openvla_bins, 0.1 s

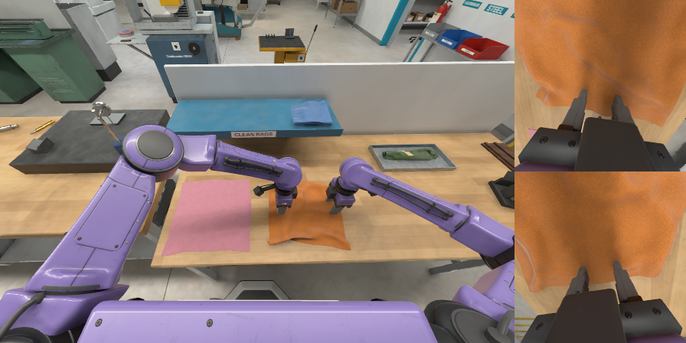R 290 132 666, 0 62 78, 0 -78 62, 44. L 89 132 665, 0 62 78, 0 78 -62, 44. Base. Head 0 52. Camera 636, 0 -62 -79

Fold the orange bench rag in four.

128 128 128 128 128 128 118 128 128 129 128 128 128 119 128 128 128 128 128
